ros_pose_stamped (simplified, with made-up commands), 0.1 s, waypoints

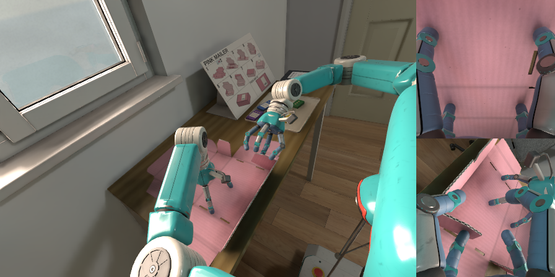R 418 -63 836, 5 84 -53, 99 0 11, 65, tips 0 -39 123, 39 0 123, 0 39 123, -41 0 123. L 526 88 752, 0 0 -100, -70 71 0, 126, tips 0 73 123, 73 0 123, 0 -72 123, -72 0 123. Base. Camera 205 341 1273, 57 -55 -61, -78 -59 -20
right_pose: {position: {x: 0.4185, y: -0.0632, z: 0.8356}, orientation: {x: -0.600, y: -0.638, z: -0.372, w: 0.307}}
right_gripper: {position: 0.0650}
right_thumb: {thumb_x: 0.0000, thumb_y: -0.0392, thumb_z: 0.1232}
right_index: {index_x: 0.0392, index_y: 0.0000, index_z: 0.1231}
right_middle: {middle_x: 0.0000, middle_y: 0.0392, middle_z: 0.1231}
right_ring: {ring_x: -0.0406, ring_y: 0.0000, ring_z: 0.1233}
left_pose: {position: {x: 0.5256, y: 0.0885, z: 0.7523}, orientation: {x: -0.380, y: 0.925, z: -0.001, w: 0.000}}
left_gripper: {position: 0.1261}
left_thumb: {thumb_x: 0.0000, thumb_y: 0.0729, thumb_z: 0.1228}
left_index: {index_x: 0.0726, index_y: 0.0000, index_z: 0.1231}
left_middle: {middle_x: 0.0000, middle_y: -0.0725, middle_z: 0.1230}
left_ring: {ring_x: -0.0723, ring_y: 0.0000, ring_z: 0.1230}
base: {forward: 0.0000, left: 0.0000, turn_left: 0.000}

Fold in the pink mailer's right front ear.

right_pose: {position: {x: 0.3865, y: -0.0122, z: 0.8206}, orientation: {x: -0.593, y: -0.650, z: -0.364, w: 0.305}}
right_gripper: {position: 0.0648}
right_thumb: {thumb_x: 0.0000, thumb_y: -0.0394, thumb_z: 0.1233}
right_index: {index_x: 0.0395, index_y: 0.0000, index_z: 0.1232}
right_middle: {middle_x: 0.0000, middle_y: 0.0395, middle_z: 0.1232}
right_ring: {ring_x: -0.0390, ring_y: 0.0000, ring_z: 0.1233}
left_pose: {position: {x: 0.5256, y: 0.0889, z: 0.7338}, orientation: {x: -0.380, y: 0.925, z: -0.002, w: -0.001}}
left_gripper: {position: 0.1176}
left_thumb: {thumb_x: 0.0000, thumb_y: 0.0646, thumb_z: 0.1255}
left_index: {index_x: 0.0641, index_y: 0.0000, index_z: 0.1260}
left_middle: {middle_x: 0.0000, middle_y: -0.0670, middle_z: 0.1250}
left_ring: {ring_x: -0.0634, ring_y: 0.0000, ring_z: 0.1254}
base: {forward: 0.0001, left: 0.0000, turn_left: -0.001}
